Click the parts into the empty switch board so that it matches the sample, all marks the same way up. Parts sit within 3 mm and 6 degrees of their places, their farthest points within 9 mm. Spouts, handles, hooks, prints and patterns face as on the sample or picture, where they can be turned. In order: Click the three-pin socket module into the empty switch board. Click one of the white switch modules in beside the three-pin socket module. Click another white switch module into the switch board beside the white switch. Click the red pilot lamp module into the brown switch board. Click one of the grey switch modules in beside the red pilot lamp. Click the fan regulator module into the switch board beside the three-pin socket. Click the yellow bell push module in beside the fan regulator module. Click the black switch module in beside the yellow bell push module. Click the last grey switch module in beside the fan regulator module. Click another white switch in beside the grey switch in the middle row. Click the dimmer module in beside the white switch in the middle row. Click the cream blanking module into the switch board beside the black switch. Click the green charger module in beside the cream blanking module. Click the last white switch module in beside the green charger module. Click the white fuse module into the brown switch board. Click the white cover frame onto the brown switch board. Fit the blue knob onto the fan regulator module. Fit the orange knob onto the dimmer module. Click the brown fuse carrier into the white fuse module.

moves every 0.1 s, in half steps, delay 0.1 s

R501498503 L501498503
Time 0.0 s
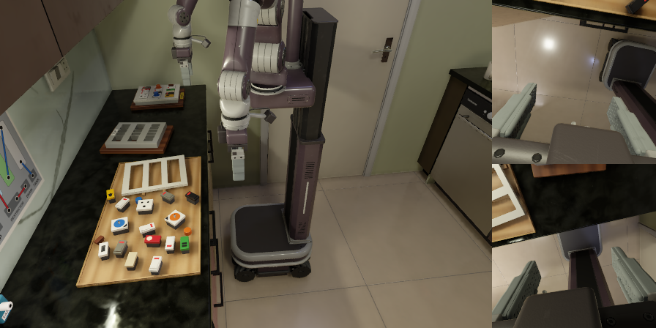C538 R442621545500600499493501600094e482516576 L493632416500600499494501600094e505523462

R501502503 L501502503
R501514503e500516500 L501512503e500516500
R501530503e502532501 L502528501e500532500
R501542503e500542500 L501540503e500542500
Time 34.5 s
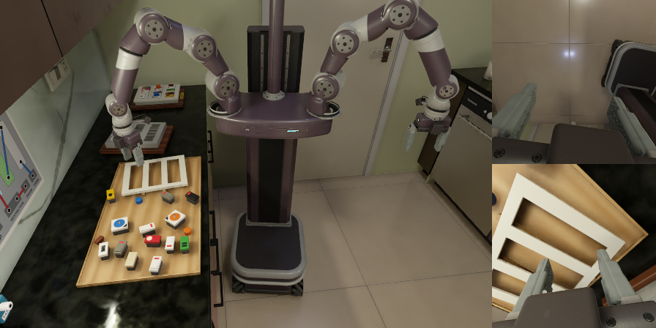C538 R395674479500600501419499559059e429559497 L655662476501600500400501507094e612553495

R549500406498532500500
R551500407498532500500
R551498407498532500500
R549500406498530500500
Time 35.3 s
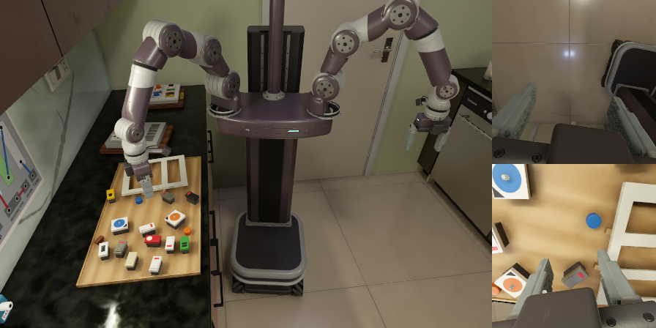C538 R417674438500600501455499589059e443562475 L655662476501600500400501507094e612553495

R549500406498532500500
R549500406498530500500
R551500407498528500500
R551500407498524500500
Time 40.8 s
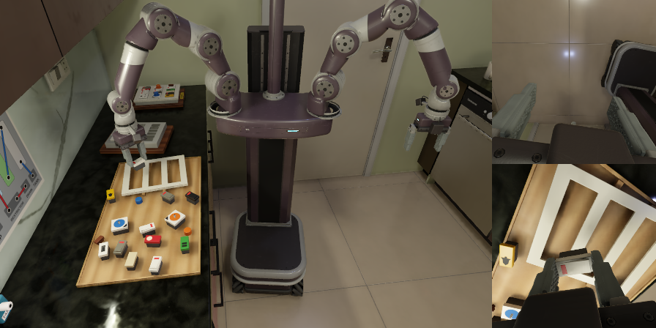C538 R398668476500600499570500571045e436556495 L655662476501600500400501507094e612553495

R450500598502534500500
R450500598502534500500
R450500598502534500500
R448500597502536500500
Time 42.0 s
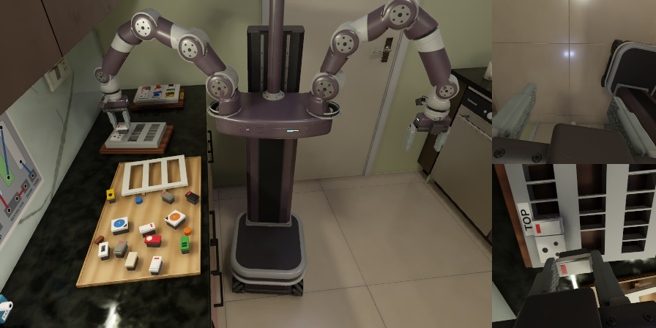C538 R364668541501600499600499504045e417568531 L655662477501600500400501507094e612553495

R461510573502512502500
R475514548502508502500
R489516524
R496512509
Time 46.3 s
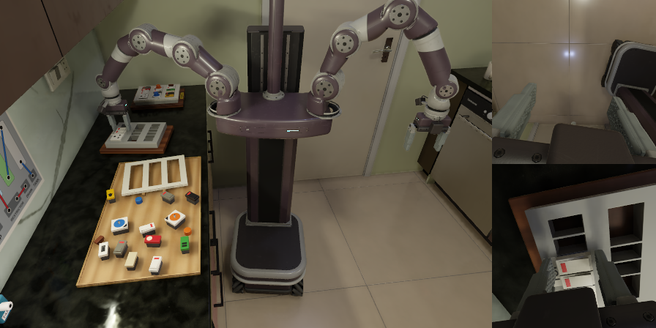C538 R358678552500600500600500498053e411579537 L655662477501600500400501507094e612553495

R522468454
R538480418
R546490402
R547496398
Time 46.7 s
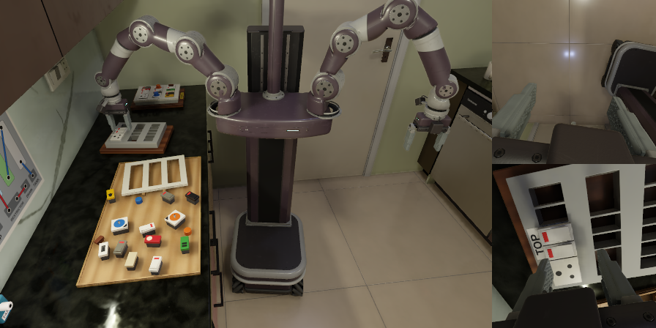C538 R365674537500600501600500498059e415570529 L655662477501600500400501507094e612553495

R547498400
R546500402
R549500400
R549498400
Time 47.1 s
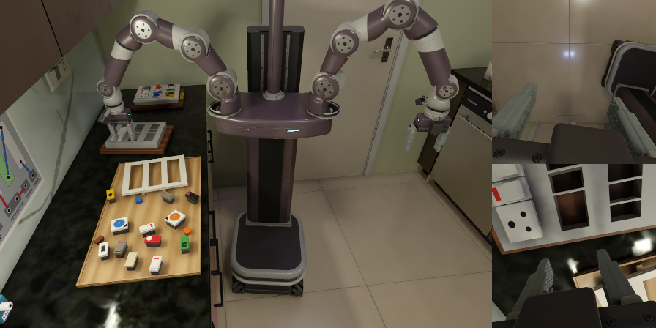C538 R374674518500600501600500498059e419565520 L655662477501600500400501507094e612553495

R547498400
R547500400
R547500400
R547500400
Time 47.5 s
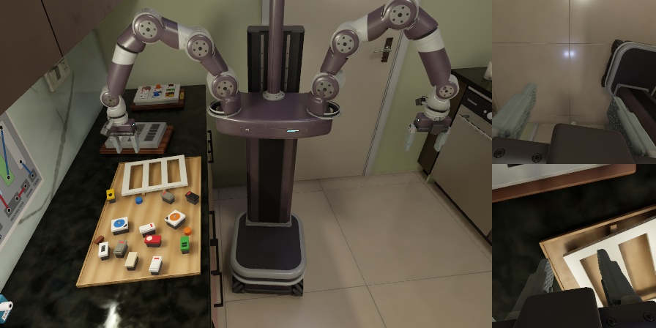C538 R385673493500600501600500498059e426561504 L655662477501600500400501507094e612553495

R546500402
R546500402498500500500
R547500400
R547500400
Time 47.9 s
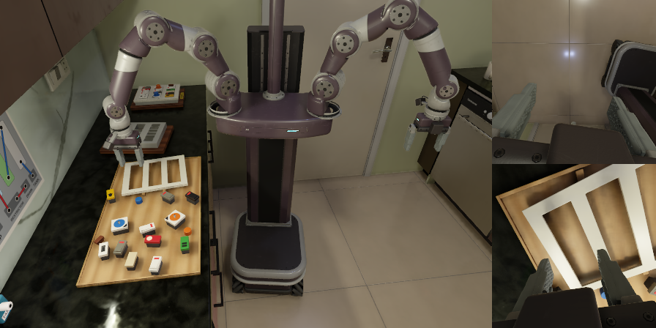C538 R395674472500600501600500498059e431561492 L655662476501600500400501507094e612553495

R546500402
R544500401
R545500399
R545498399
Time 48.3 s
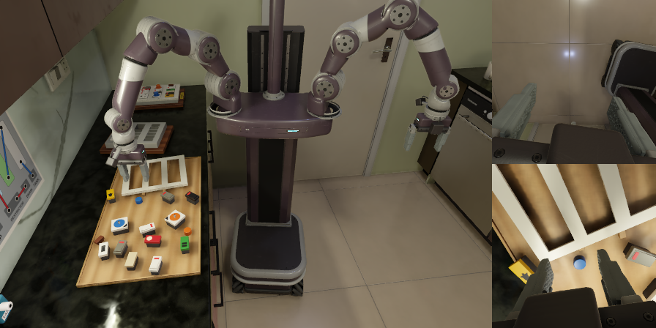C538 R405674450500600501600500498059e437563480 L655662476501600500400501507094e612553495

R544500401
R546500402
R545500399
R545500399
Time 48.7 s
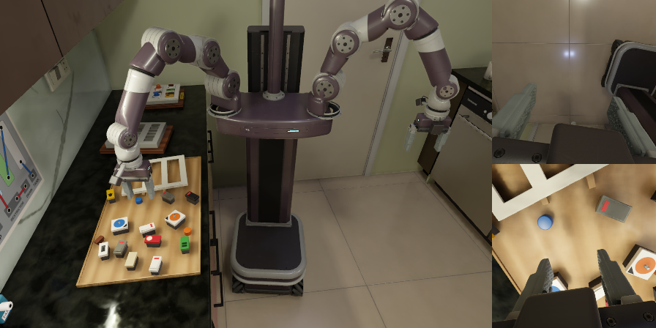C538 R416674428500600501600500498059e443568469 L655662476501600500400501507094e612553495

R545500399498500502500
R544500403
R540504411
R535510424
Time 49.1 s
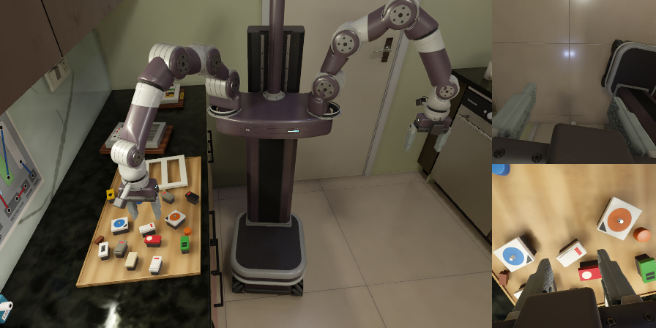C538 R424674410500600500600500498059e448574460 L655662476501600500400501507094e612553495

R523514450
R512516474
R504512491
hold
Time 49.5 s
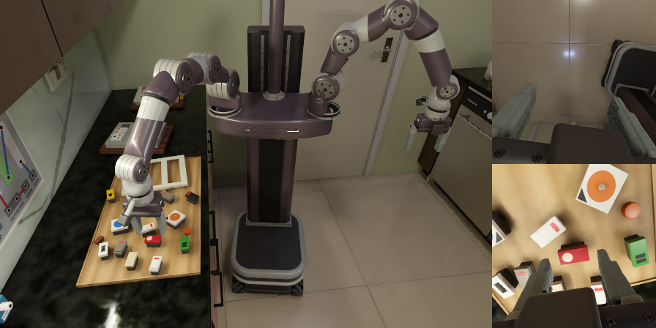C538 R429677400500600500600500498059e451582453 L655662476501600500400501507094e612553495

hold
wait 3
R497498503
hold
hold
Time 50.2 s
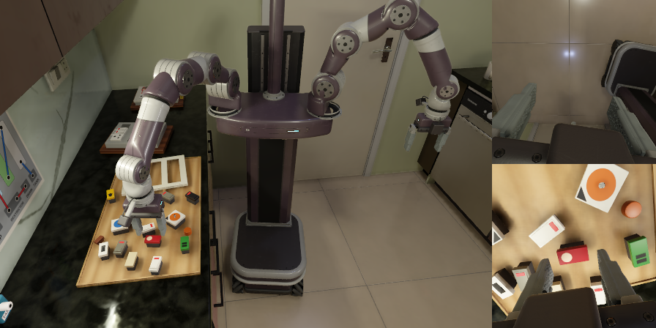C538 R429677400500600500600500498059e450582453 L655662476501600500400501507094e612553495

hold
R498512502
R497524503
R497530503
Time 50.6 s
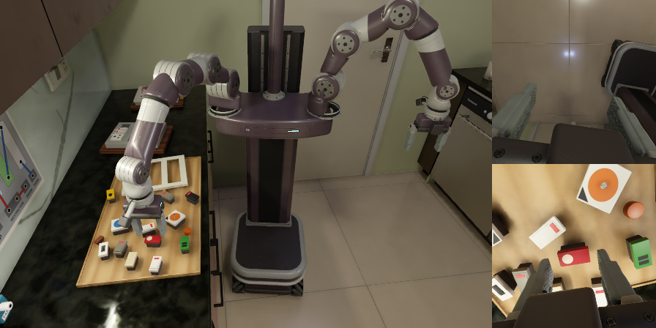C538 R428679400500600500600500498059e450582453 L655662476501600500400501507094e612553495

R500528502
R500518502
R500508502500500500500
hold
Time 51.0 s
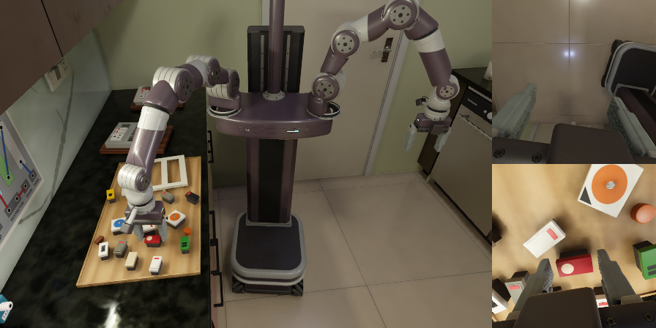C538 R428684400500600500600500498059e450586452 L655662476501600500400501507094e612553495

hold
R500498502500500500460
R500498502500500500460
R500498502500500500460
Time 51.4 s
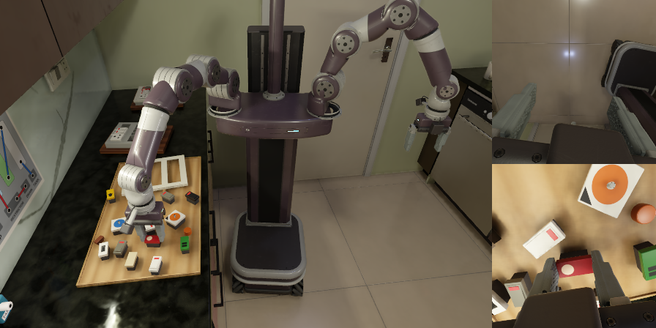C538 R428684400500600500600500498045e449587452 L655662476501600500400501507094e612553495

R500498502500500500490
R500494502500500500490
R500476502500500500490
R497456503
R495434515
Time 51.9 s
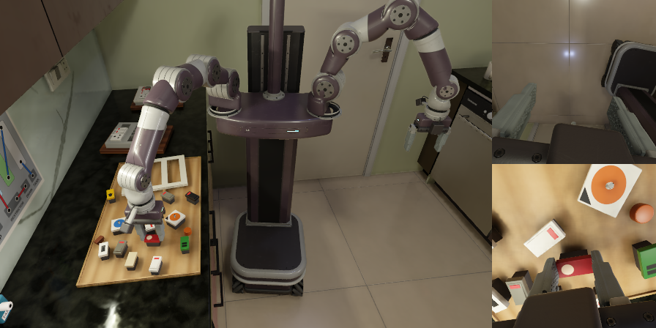C538 R428682400500600500600500498044e450585452 L655662476501600500400501507094e612553495

R487422530
R475440560
R462470590
R455488603
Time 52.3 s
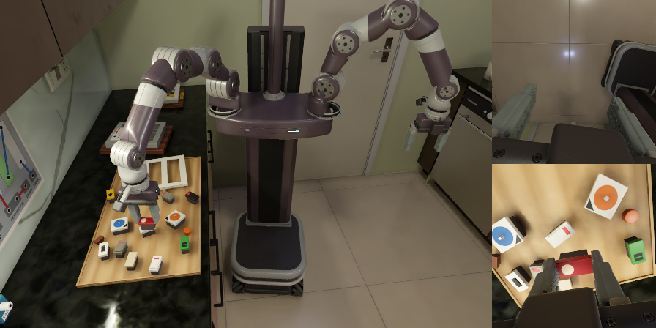C538 R425669407500600500600500498044e449573459 L655662476501600500400501507094e612553495

R455496605
R454500605
R456500605
R456498605
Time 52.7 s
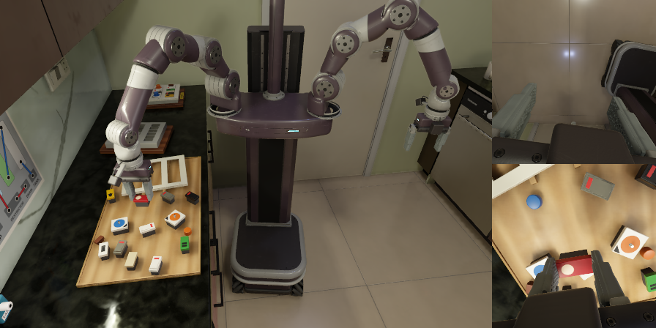C538 R414668431500600500600500498044e443563474 L655662476501600500400501507094e612553495

R454498605
R454498605
R454500605500500498500
R456500605
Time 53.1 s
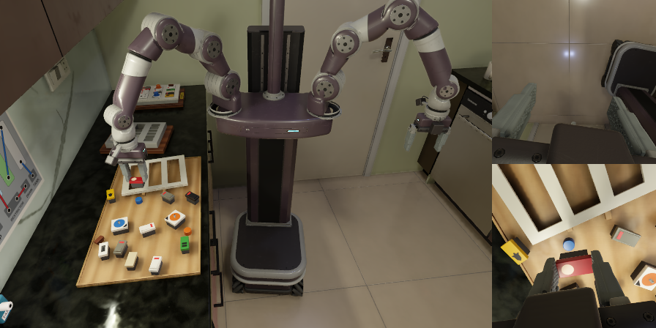C538 R406667451500600499600500498044e440559483 L655662476501600500400501507094e612553495

R455498603502500500500
R455500603
R454500605
R454500605
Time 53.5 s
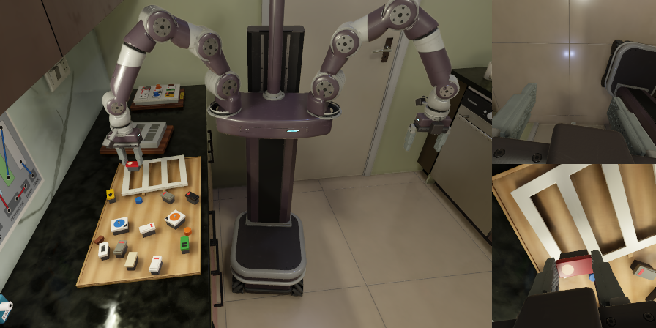C538 R396667473500600499600500498044e434557495 L655662476501600500400501507094e612553495

R454500605
R454500605
R455500603
R455500603
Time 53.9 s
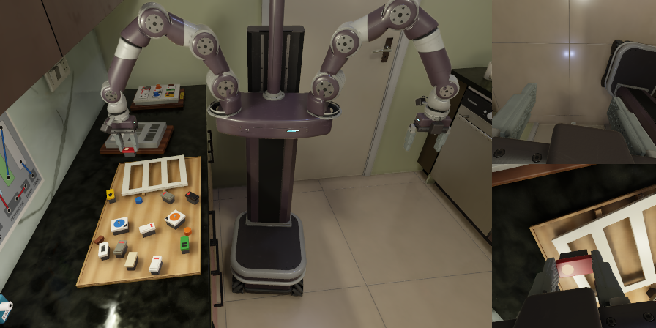C538 R386667496500600499600500498044e429558507 L655662477501600500400501507094e612553495

R455500603
R455500603
R454500605
R454500605
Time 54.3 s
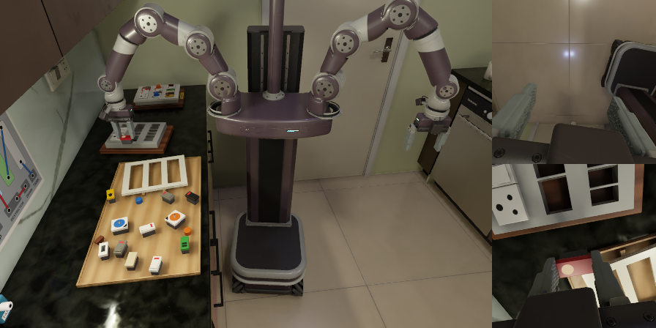C538 R375667521500600500600500498044e422562522 L655662477501600500400501507094e612553495

R455500603
R455500603
R455500603
R457504593
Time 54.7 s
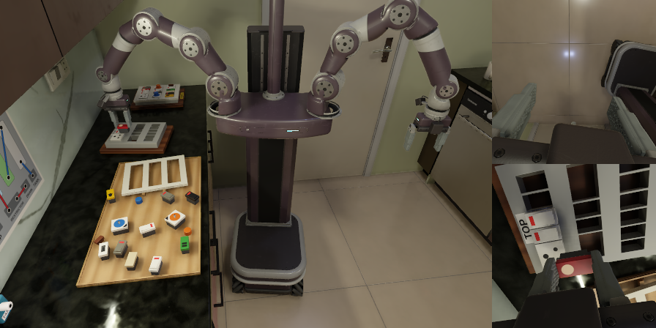C538 R365667543500600500600500498044e417568533 L655662477501600500400501507094e612553495

R464510580500500500500
R478516555
R488518528
R494512511
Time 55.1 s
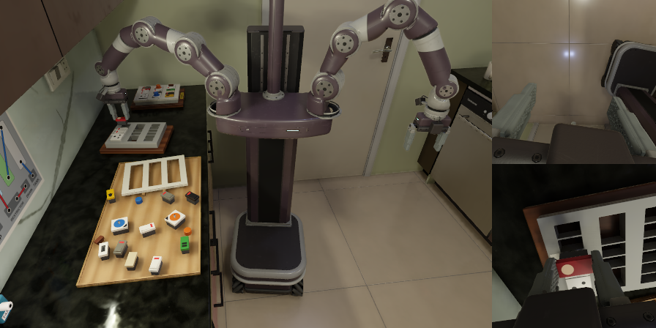C538 R359669557501600499600499498044e414575540 L655662477501600500400501507094e612553495

hold
hold
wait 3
R503498497
hold
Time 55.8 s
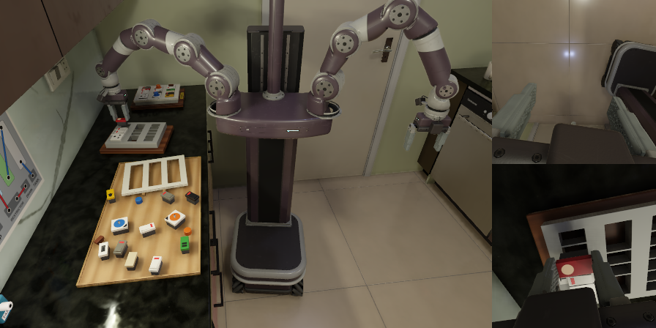C538 R358671559500600500600500498044e413577541 L655662477501600500400501507094e612553495

hold
hold
R502504498
R502512498
R502516498
